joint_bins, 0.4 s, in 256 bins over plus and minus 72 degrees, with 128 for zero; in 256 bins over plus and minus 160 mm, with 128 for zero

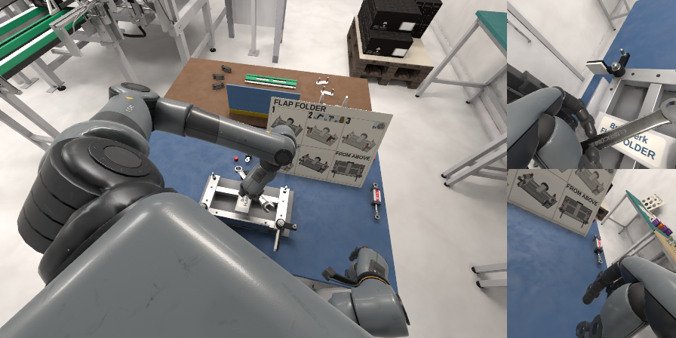R joints -33 28 -43 133 -30 -66 51, 322 -143 128, 0 -1 -100, 100 -8 0, 12, tips 17 27 124, 25 66 125, 6 44 74, -13 40 67. L joints 39 62 -67 120 87 -96 -125, 348 214 126, 6 -2 -100, 98 -16 7, 5, tips 17 -29 108, 25 -56 109, 6 -45 66, -13 -42 59. Torso joints 855. Base. Head 36 58. Camera 106 41 745, 43 31 -85, 59 -81 0

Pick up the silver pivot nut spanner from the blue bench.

128 128 128 128 128 128 128 31 128 128 128 128 128 128 128 128 128 128 128 128 131 118 117 132 114 122 122 0 128 128 128 128 128 128 128 128 128 128 128 128 128 128 128 128 128 128
